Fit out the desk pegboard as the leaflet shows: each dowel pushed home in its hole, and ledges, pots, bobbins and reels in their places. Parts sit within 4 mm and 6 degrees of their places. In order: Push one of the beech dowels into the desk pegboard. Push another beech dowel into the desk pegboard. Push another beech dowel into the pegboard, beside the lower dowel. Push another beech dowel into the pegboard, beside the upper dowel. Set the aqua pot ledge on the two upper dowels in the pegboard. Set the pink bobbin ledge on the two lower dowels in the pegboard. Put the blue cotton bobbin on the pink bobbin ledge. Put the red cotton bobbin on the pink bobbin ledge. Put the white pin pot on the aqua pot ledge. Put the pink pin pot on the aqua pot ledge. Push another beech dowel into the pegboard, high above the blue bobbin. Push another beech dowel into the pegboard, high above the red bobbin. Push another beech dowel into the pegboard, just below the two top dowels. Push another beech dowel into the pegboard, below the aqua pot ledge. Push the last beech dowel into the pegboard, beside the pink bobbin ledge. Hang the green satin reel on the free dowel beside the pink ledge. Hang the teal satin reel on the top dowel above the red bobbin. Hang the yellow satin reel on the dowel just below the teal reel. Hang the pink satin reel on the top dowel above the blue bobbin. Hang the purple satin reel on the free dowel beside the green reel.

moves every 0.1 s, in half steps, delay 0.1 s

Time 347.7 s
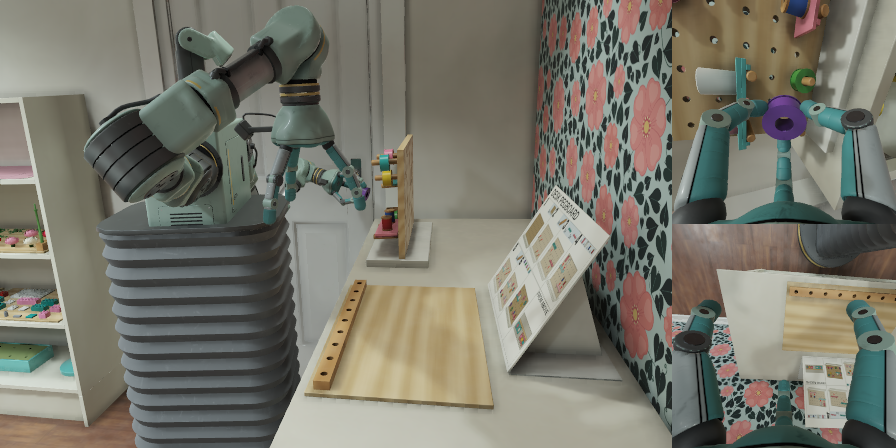C515 R486544445500600500560500580142t500418647i571541647m429541647e436518407 L518592688587528460453572449043t500529646i525486646m474485646e431609661

L549532543466470486500e571524450
L542540538465474481500e562524448
L532550537466476478500e557522447
L521562532468478477500e550520451
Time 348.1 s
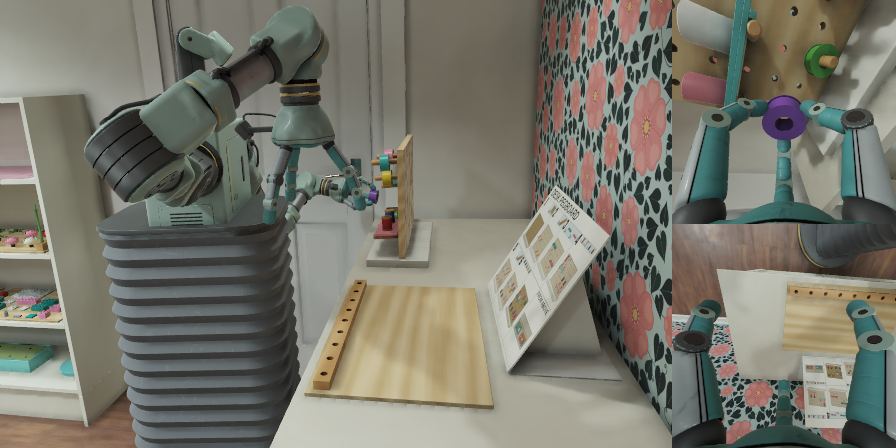C515 R486544445500600500560500580142t500418647i571541647m429541647e436518407 L526597694594516469466564431043t500529646i525486646m474485646e442613654

L514568531468482477500e542514458
L512564523473486482500
L510552520478490487500
L507534512487494494500
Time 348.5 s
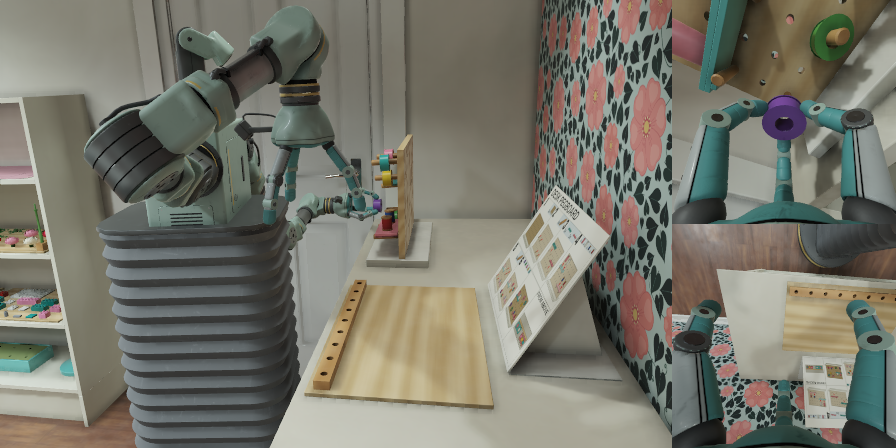C515 R486544444500600500560500580142t500418647i571541647m429541647e436518407 L529607699597499477481553417043t500529646i525486646m474485646e449615647

hold
hold
hold
hold
hold
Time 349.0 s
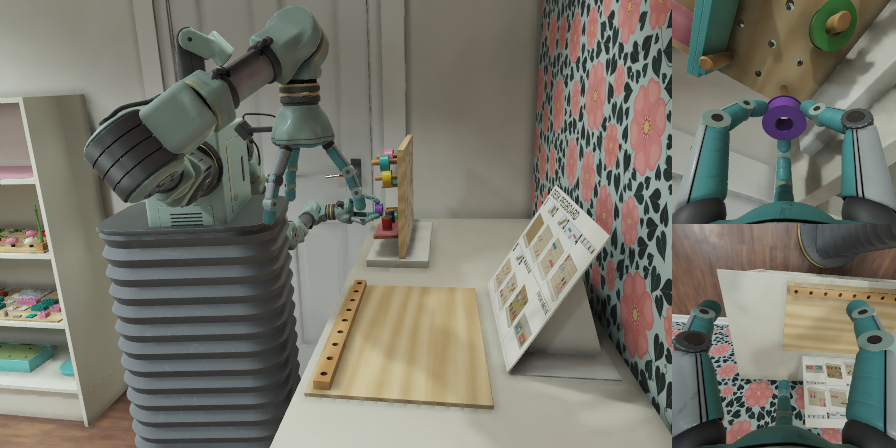C515 R485544444500600500560500580142t500418647i571541647m429541647e436518407 L530612701598495480485549414043t500529646i525486646m474485646e450615647

hold
L497498502
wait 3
L503498501
L507498500501500497500
L513498499500500496500
